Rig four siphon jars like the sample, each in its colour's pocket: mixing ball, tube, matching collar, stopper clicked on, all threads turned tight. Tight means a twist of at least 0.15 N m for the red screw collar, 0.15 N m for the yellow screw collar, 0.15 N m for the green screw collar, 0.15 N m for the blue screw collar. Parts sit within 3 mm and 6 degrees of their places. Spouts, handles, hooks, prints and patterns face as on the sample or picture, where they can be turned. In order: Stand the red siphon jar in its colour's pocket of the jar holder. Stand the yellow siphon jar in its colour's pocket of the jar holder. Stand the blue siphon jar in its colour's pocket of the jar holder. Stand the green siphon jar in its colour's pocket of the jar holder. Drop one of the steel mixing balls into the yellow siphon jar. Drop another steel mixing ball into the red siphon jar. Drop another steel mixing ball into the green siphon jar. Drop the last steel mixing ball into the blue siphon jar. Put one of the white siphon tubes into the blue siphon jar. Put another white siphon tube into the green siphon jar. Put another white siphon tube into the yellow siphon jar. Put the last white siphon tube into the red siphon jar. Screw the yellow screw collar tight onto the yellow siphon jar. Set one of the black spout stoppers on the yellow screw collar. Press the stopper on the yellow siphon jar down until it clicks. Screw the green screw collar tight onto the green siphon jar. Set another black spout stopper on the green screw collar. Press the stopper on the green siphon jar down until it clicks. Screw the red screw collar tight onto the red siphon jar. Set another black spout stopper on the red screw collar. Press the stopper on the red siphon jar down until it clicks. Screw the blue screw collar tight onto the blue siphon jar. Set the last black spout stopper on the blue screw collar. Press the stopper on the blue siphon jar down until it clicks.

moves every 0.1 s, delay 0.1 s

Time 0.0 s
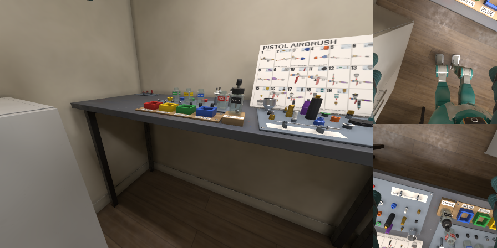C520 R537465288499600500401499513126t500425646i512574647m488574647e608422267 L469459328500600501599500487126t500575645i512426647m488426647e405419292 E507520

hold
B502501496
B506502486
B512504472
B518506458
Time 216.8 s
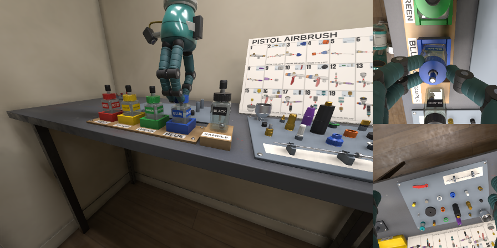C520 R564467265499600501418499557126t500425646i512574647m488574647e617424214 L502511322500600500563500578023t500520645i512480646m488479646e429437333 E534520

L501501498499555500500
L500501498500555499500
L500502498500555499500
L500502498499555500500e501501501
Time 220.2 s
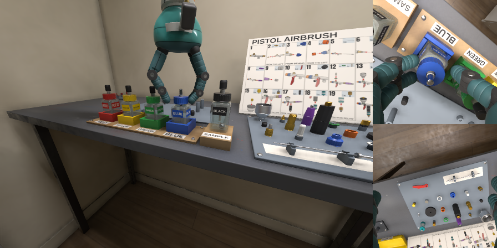C520 R564468265499600501418499557126t500425646i512574647m488574647e617425214 L500512321500600500403500476038t500528645i512474646m488471646e427443334 E534520

L501500499501444500500
L501500499501444500500
L501500500500444500500e501496499
L501500500500443500500
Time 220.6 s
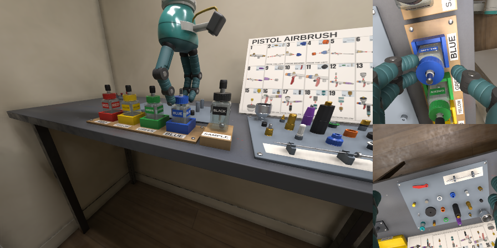C520 R564467265499600501418499557126t500425646i512574647m488574647e617424215 L501512320500600500450500413038t500528645i512473646m488472647e428441334 E534520

L502499500501443500500
L502500500501444500500e502497500
L501500501500443500500
L501500501500443500500
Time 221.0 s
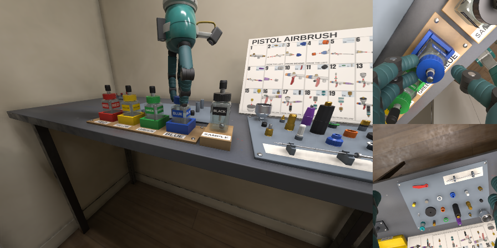C520 R564467265499600501418499557126t500425646i512574647m488574647e617424214 L501512320500600500533500406038t500528645i512473646m488472647e429440334 E534520

L501501501500443500500e502497499
L501500501501442500500
L500499501501443500500
L500500502500444500500e501495498
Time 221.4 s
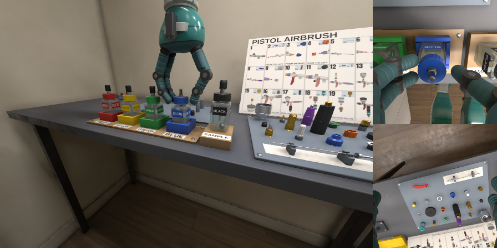C520 R564468265499600501418499557126t500425646i512574647m488574647e617425214 L502512321500600500594500466038t500528645i512473646m488472647e429439333 E534520

L500500502500443500500
L500500501500443501500
L499501501500443501500
L499500501500443500500e499497498
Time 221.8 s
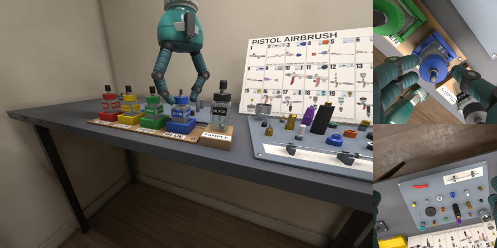C520 R564468265499600501418499557126t500425646i512574647m488574647e617425214 L502512322500600500581500558038t500528645i512473646m488473647e429438333 E534520

L498500500500443500500
L498500500501443500500
L498500500501443501500e500497499
L499500500500446500500
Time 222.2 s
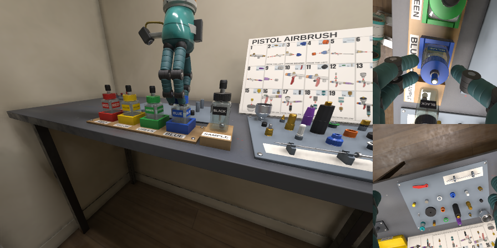C520 R564467265499600501418499557126t500425646i512574647m488574647e617424215 L501512322500600500519500598038t500528645i512473646m488473647e429437332 E534520

L500500500500458500500
L499500499500472500500e499498499
L500500499500486500500
L500500500
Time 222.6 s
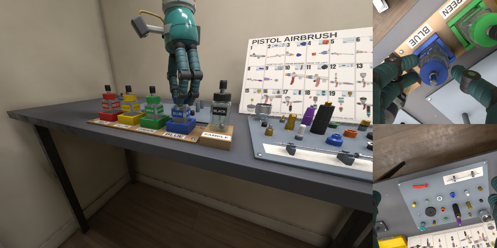C520 R564467265499600501418499557126t500425646i512574647m488574647e617424214 L501512322500600500454500589038t500528645i512473646m488473647e428436332 E534520

L500500500500499500500
hold
hold
L500500500500499500500t500496500i500504500m500504500
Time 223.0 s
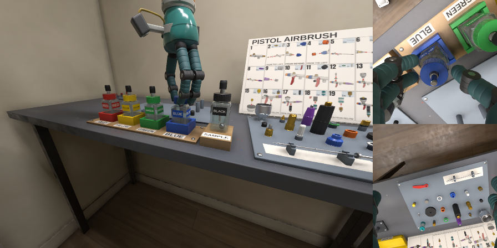C520 R564468265499600501418499557126t500425646i512574647m488574647e617425214 L501512322500600500452500588038t500528645i512473646m488473647e428436332 E534520

Lt500495500i500505500m500505500
L500500500500499500500m500505500
Lt500495500i500505500m500505500
L500500500500501500500t500495500i500505500m500505500
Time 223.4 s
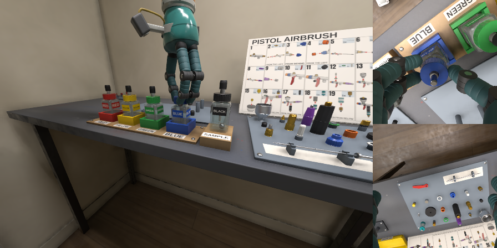C520 R564468265499600501418499557126t500425646i512574647m488574647e617425214 L501512322500600500451500587029t500524645i512478646m488477647e428436332 E534520

L500500500500504500500t500501500m500501500
L500500501500511500500t500501500i500501500
L501500501500521500500t500491497i500505498m500507498
L501501501500537500500t500482494i500511496m500513496e502499500
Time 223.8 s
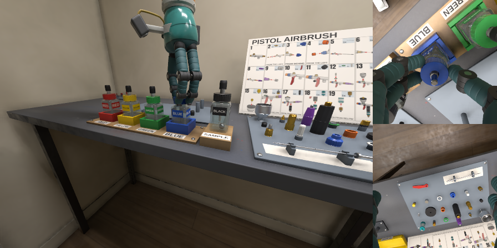C520 R564468265499600501418499557126t500425646i512574647m488574647e617425214 L501512322500600500462500593027t500524646i512480647m488478647e428436332 E534520

L501501500499551500500t500482494
L502500499499557500500t500485495m500513496
L501500499500558500500t500485494i500511496m500514495
L501500499500558500500e501501501
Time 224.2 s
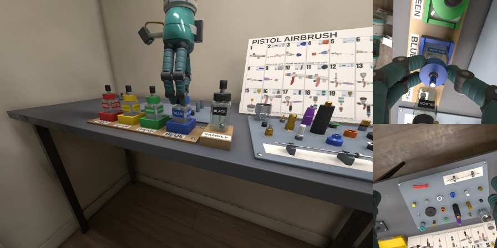C520 R564467265499600501418499557126t500425646i512574647m488574647e617424214 L501512322500600500537500593023t500521645i512482646m488479647e429437333 E534520

L501500499500558500500t500482493i500512496m500516495
L501500498499558500500t500480492i500513495m500517494
L501501498499558500500t500480491i500514495m500518493e500503502
L500501499499558499500
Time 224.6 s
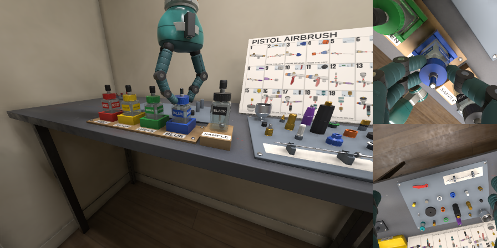C520 R564467265499600501418499557126t500425646i512574647m488574647e617424214 L502512321500600500598500520023t500520645i512482646m488479647e429438333 E534520

L500501498500558499500e499501500
L499501498500558500500
L500501498500558500500
L499501499499558500500e499501500
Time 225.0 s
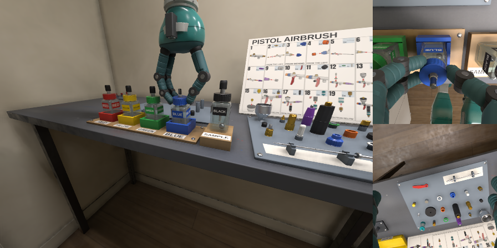C520 R564468265499600501418499557126t500425646i512574647m488574647e617425214 L502512321500600500584500446022t500520645i512482646m488479647e429439334 E534520

L498500499499558500500
L498500499499558500500
L499501499499558499500
L499501499499558499500e498503500
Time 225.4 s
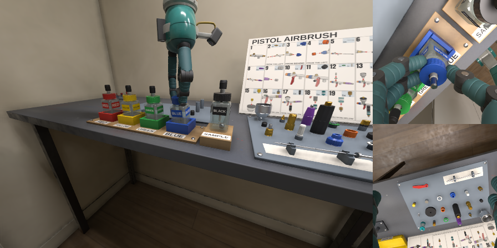C520 R564467265499600501418499557126t500425646i512574647m488574647e617424214 L501512321500600500512500401022t500520645i512482645m488479646e429440334 E534520

L498501499499558500500
L498501500499558500500e497502500
L498500500499558500500
L498500500499558500500
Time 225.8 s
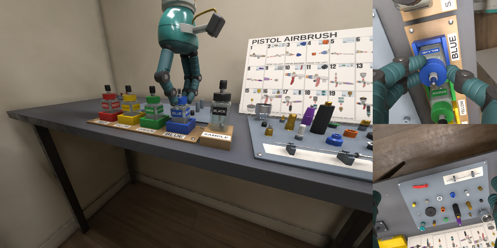C520 R564468265499600501418499557126t500425646i512574647m488574647e617424214 L501513321500600500430500428022t500520645i512483645m488479646e428442334 E534520

L498500501500556500500e498502500
L499500501500543500500
L499500501500528501500
L499500501500515501500t500486495i500509498m500514496
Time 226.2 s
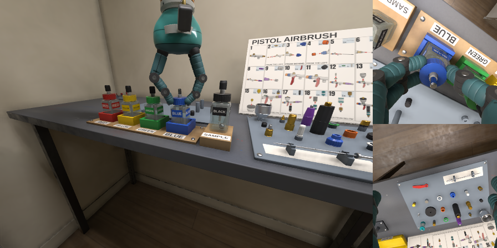C520 R564468265499600501418499557126t500425646i512574647m488574647e617424214 L500513321500600500400500492022t500520645i512482645m488479646e427443334 E534520

L500500500
Lt500483494i500511497m500516495
Lt500486495i500509497m500514496
hold
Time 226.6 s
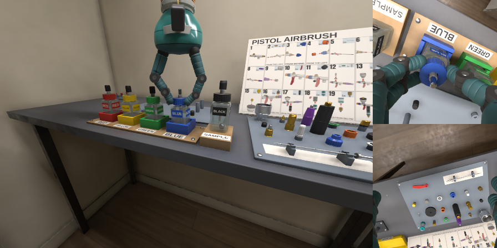C520 R564468265499600501418499557126t500425646i512574647m488574647e617425214 L500513321500600500400500501023t500520645i512482646m488478646e427443334 E534520

Lt500489496i500507498m500511497
L499500500500499500500t500496499i500502499m500504499
L499500500500498500500t500501500i500499500m500499500
Lt500502500i500498500m500498500
Lt500503500i500497500m500497500
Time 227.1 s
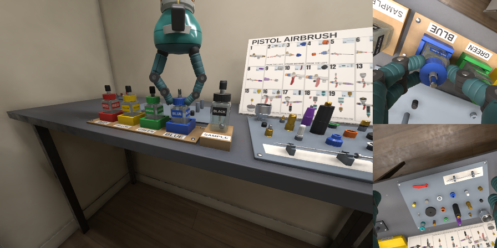C520 R564468265499600501418499557126t500425646i512574647m488574647e617425214 L500513321500600500400500499025t500521645i512481646m488477647e427443334 E534520

Lt500504500i500496500m500496500
L500500500500498500500t500505500i500493500m500496500
L500500500500488500500i500493500
L501500500500476500500i500496500e501496499
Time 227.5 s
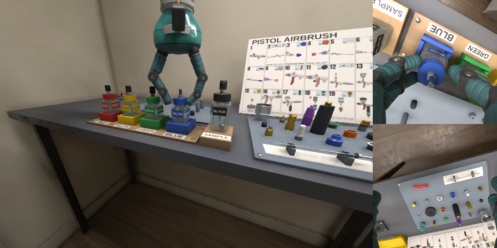C520 R564468265499600501418499557126t500425646i512574647m488574647e617425214 L500513321500600500400500498034t500526646i512476646m488473647e427443334 E534520

L501500499500464500500i500499500m500501500
L501499499500454500500
L501500499500451500500
L501500499500450500500e502496499
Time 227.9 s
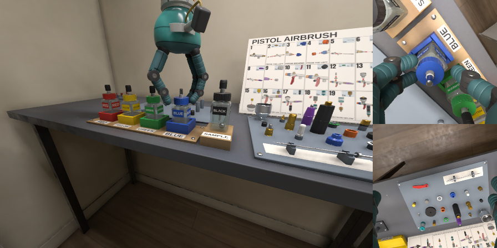C520 R564467265499600501418499557126t500425646i512574647m488574647e617424214 L500512321500600500414500448038t500528645i512472646m488472647e427442334 E534520

L501500499500450500500
L501500499500450500500
L501500500500450500500e502496499
L501500501501449501500
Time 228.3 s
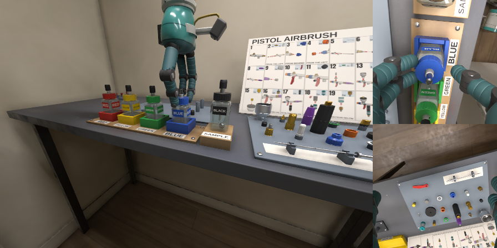C520 R564467265499600501418499557126t500425646i512574647m488574647e617424215 L501512320500600500473500404038t500528645i512473646m488473647e428441334 E534520

L502500500501450501500
L501500500500450500500
L501500501500450500500e500497499
L501500501500450500500
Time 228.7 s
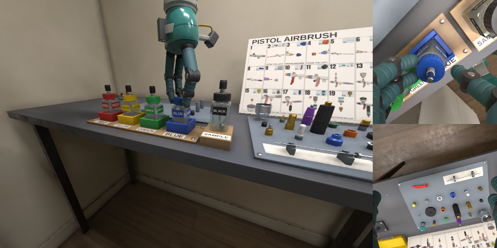C520 R564467265499600501418499557126t500425646i512574647m488574647e617424214 L501513320500600500548500412038t500528645i512473646m488473647e429440334 E534520

L501500501501450500500
L500500501501452500500e501497499
L500500501500461500500
L500500501500474500500
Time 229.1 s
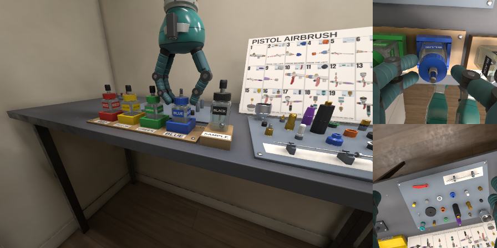C520 R564467265499600501418499557126t500425646i512574647m488574647e617424215 L502513321500600500595500469038t500528645i512473646m488473647e429439334 E534520

L500500501500486500500
L500500500
hold
hold
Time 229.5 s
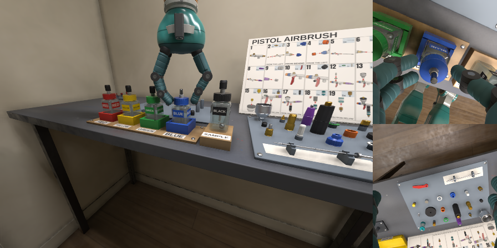C520 R564468265499600501418499557126t500425646i512574647m488574647e617425214 L502513321500600500600500494038t500528645i512473646m488473647e429439333 E534520

L500500500500499500500t500496500i500504500m500505500
L500500500500498500500t500495500
Lt500495500i500504500m500505500
Lt500495500i500504500m500505500
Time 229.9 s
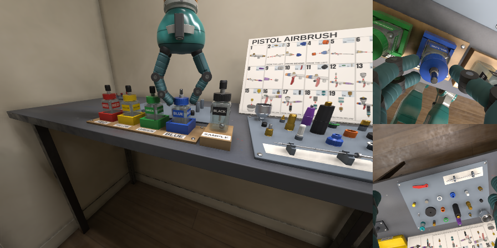C520 R564467265499600501418499557126t500425646i512574647m488574647e617425214 L502513321500600500600500495032t500525645i512475646m488476647e429439333 E534520

L500500500500501500500t500495500i500504500m500505500
L500500500500504500500t500500499i500499500m500505500
L500500500500511500500t500498500i500501500m500501500
L500500500500521500500t500490497i500507498m500506498
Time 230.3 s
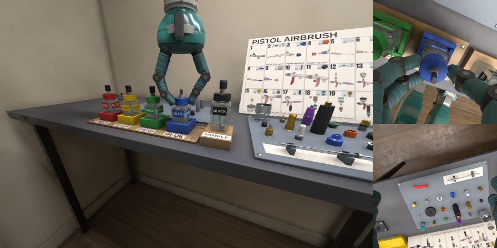C520 R564467265499600501418499557126t500425646i512574647m488574647e617424214 L502513321500600500600500493027t500522646i512477647m488480647e429439333 E534520

L500500499500534500500t500482493i500513496m500512495e501499500
L500500499500544500500t500484494
L500500499500548500500i500513496m500512496
L499500499500549500500t500485494
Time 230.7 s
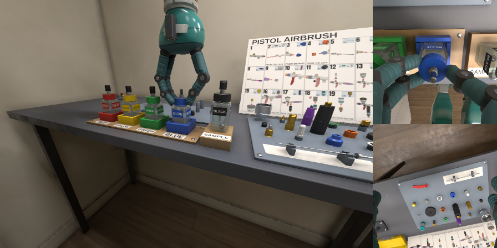C520 R564468265499600501418499557126t500425646i512574647m488574647e617424214 L502513321500600500585500447023t500520645i512477646m488482646e429439334 E534520

L499500499499550500500t500484494i500514496e499501500
L499500499499550500500m500512496
L500500499499549500500
L499500499499550500500t500483494i500515496m500513496e498501500
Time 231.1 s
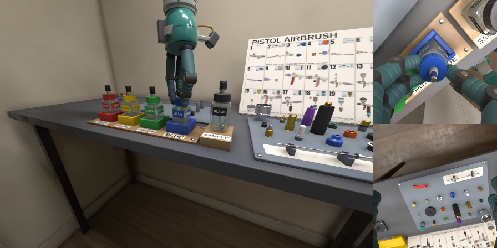C520 R564468265499600501418499557126t500425646i512574647m488574647e617425214 L501513321500600500526500403023t500520645i512477646m488482646e429441334 E534520

L499500499499550500500t500482493i500516495m500514495
L498501499499550500500t500480491i500518494m500516494
L498501500499550500500
L498501500499548500500e498500499
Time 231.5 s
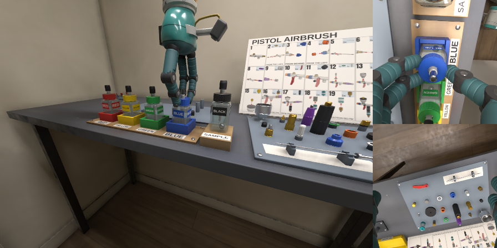C520 R564468265499600501418499557126t500425646i512574647m488574647e617425214 L501513321500600500452500412023t500519645i512477646m488482646e428442334 E534520

L499501499499539500500i500519494
L499501498499527500500
L499501498500514500500t500481492i500521493m500510497
hold
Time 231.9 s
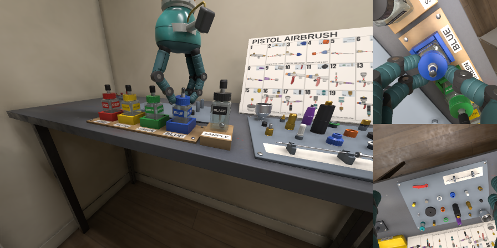C520 R564467265499600501418499557126t500425646i512574647m488574647e617424214 L501512321500600500412500452019t500518644i512476646m488486644e428442334 E534520

L499502498499502501500
L499502498499501501500
hold
Lt500486494i500517495m500506498
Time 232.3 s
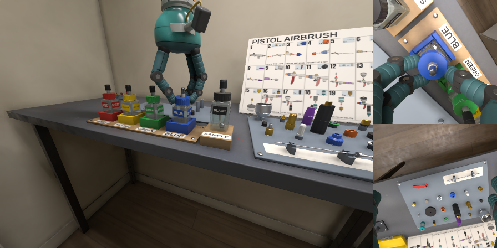C520 R564467265499600501418499557126t500425646i512574647m488574647e617424214 L501512321500600501410500456019t500518644i512476647m488487645e427442334 E534520

Lt500495499i500506499m500502500
L499501497t500501500i500499500m500499500
Lt500502500i500498500m500498500
L500501498t500503500i500497500m500497500
Lt500504500i500497500m500497500
L500500499t500506500i500496500m500490501
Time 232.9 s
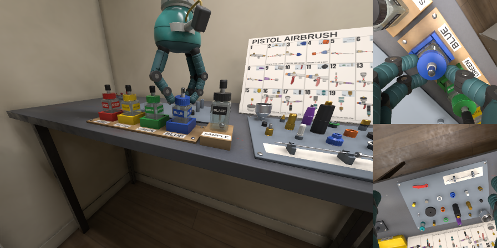C520 R564467265499600501418499557126t500425646i512574647m488574647e617424214 L500512321500600500410500456025t500520645i512473647m488484645e427442334 E534520

L500493499t500506501i500498500m500488502
L501485502500497500500i500501500m500488502
L504481515500486500500i500503500m500495501
L507483528500473500500m500501500
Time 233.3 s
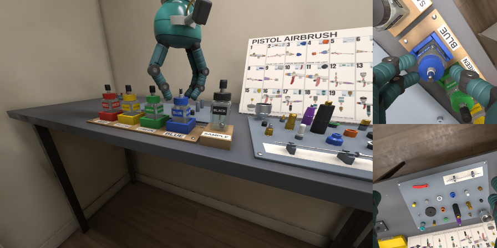C520 R564467265499600501418499557126t500425646i512574647m488574647e617424215 L501508322500600500412500452039t500527646i512471647m488471647e427441333 E534520

L509488538500462500500t500501500m500502500e506496501
L511494543500454500500e510495502
L511503542501452500500
L510512539501452501500
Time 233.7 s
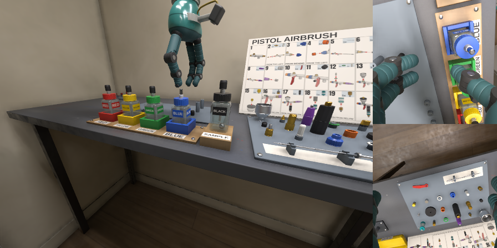C520 R564467265499600501418499557126t500425646i512574647m488574647e617424214 L505504337500600499447499415038t500528646i512473647m488473647e430440334 E534520

L507526530501454501500
L505536521501458500500
L502534511501471500500
L500525504501485499500e503504502
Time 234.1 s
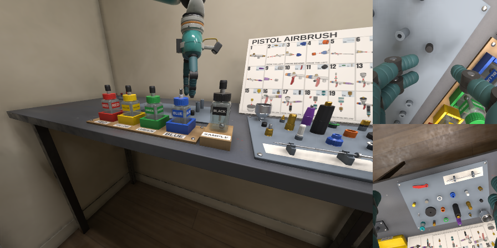C520 R564468265499600501418499557126t500425646i512574647m488574647e617424214 L508514350499600499514500401038t500528646i512473647m488473647e436443337 E534520

L500513500501494499500e502502501
Le500500500
L500501500
hold
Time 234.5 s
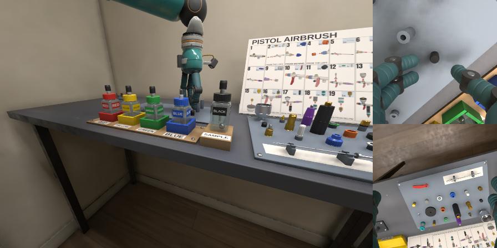C520 R564468265499600501418499557126t500425646i512574647m488574647e617425214 L508521351500600500528500404038t500528646i512473647m488473647e436445338 E534520

L500501500t500495500i500505500m500505500
L499508500t500494500
L499515500t500494500i500506500m500506500
L500515500t500494500i500506500m500506500
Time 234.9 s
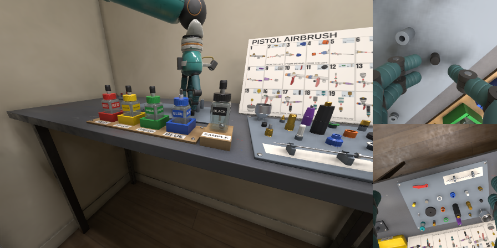C520 R564468265499600501418499557126t500425646i512574647m488574647e617425214 L508523351500600500528500404030t500523646i512477647m488477647e437445338 E534520

L500510500t500494500i500506500m500506500
L500505500t500494500i500506500m500506500
Lt500494500i500506500m500506500
L500500500t500494500i500506500m500506500
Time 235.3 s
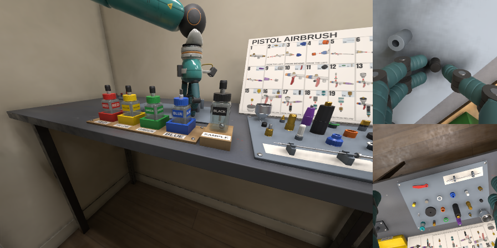C520 R564468265499600501418499557126t500425646i512574647m488574647e617424214 L508527351500600500528500404016t500516646i512484647m488484647e437447339 E534520

Lt500494500i500506500m500506500
Lt500494500i500506500m500506500
Lt500500499i500501499m500506499
Lm500506500
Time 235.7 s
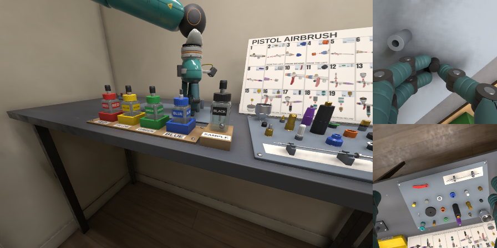C520 R564468265499600501418499557126t500425646i512574647m488574647e617424214 L508527351500600500528500404005t500511647i512487648m488491647e437447339 E534520

Lt500495498i500506498m500502499
Lt500492498m500501499
hold
Li500507497
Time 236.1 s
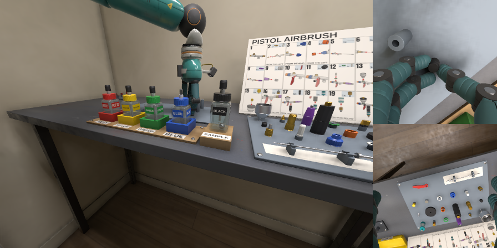C520 R564468265499600501418499557126t500425646i512574647m488574647e617424214 L508527351500600500528500404002t500510645i512487648m488494646e437447339 E534520

Lt500496498i500508497
hold
L500498500
L499490498
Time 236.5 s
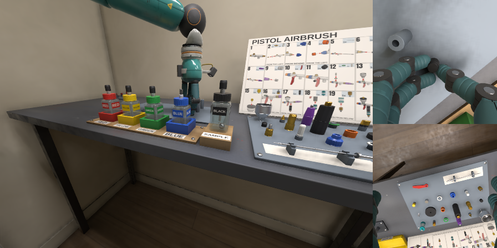C520 R564468265499600501418499557126t500425646i512574647m488574647e617424214 L508527351500600500528500404002t500510645i512487648m488494646e437447339 E534520

L498481493500499500500
L496473481500496500500
L493468469500494500500
L490467463500494501500
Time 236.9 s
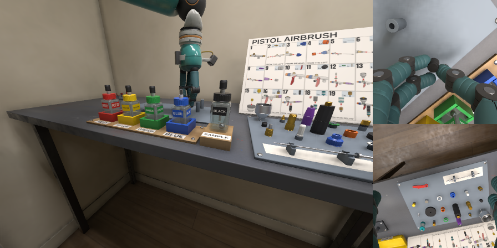C520 R564468265499600501418499557126t500425646i512574647m488574647e617425214 L507518345500600500531500405002t500510645i512487648m488494646e434444337 E534520

L489468460499493501500e486485490
L490469459499493500500e488486490
L490474462499494500500e490488491
L492485471499496500500
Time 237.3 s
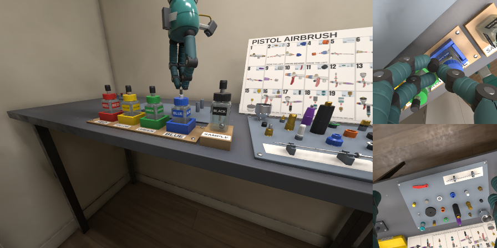C520 R564468265499600501418499557126t500425646i512574647m488574647e617425214 L502504328500600501541500409002t500510645i512487648m488494646e428438333 E534520

L495496482499498501500
L498500491
hold
hold
